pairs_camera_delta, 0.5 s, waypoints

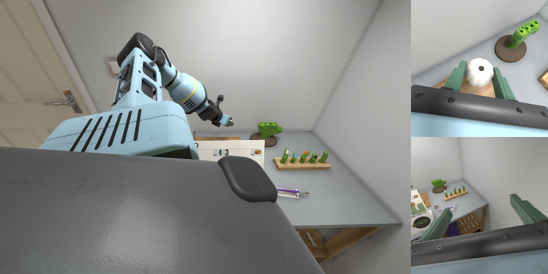R 377 159 -42, 51 -25 82, 86 10 -50, 110. L 118 -82 819, 53 15 83, 72 44 -54, 48. Head 75 38. Camera 606, 0 -79 -62

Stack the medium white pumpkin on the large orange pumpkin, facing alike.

R: position x=-1 y=+0 z=+0 rotation rx=+0.0 ry=+0.6 rz=+0.5 | L: position x=-68 y=-19 z=-80 rotation rx=-0.5 ry=+11.8 rz=+9.3 grip=-10 | head pan=-0.1 tilt=+0.0
